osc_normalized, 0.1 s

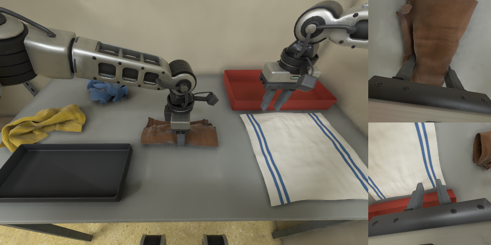R 452 -250 112, 0 0 -100, 0 100 0, 28. L 423 7 13, 0 -1 -100, -100 3 0, 59. Base. Head 0 49. Camera 118 0 417, 66 0 -75, 0 -100 0

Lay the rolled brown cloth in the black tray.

[0.000, 0.000, 0.000, 0.000, 0.000, 0.000, 0.50, 0.010, 0.003, 0.000, 0.000, 0.000, 0.000, 0.00, 0.000, 0.000, 0.000, 0.000, 0.000]
